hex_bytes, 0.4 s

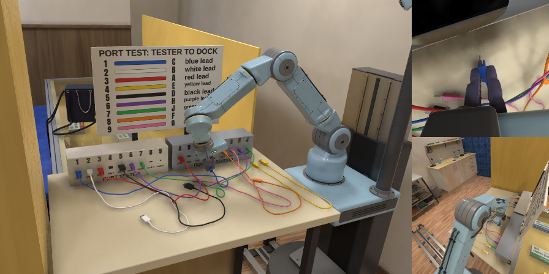R 35 568 1124, 22 95 20, 90 -28 34, 9. Base. Camera 599, 2 38 93, 100 -5 0

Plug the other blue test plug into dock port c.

7E688E8504E982876BFFF800800800
